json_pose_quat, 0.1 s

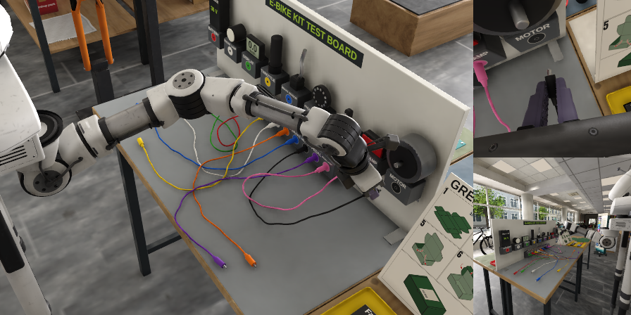R 836 -413 198, 48 -8 -87, -17 -98 0, 12. Base. Camera 141 -952 1036, 40 63 -67, 84 -54 0
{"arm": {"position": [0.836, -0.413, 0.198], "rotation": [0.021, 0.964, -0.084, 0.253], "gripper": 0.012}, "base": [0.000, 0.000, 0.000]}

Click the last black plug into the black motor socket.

{"arm": {"position": [0.855, -0.414, 0.179], "rotation": [0.006, 0.967, -0.020, 0.255], "gripper": 0.000}}
